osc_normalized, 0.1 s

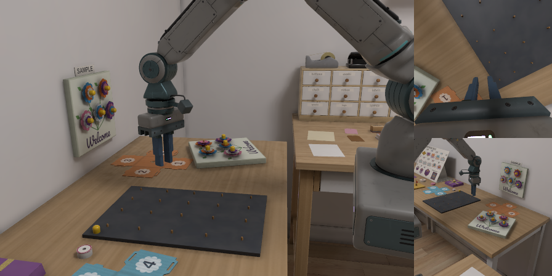R 611 100 881, 1 0 -100, 28 96 0, 21. Base. Camera 199 814 1175, 37 -89 -28, -93 -38 -2

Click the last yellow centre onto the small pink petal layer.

[0.013, 0.149, -0.006, 0.000, 0.000, 0.000, 0.62, 0.000, 0.000, 0.000]
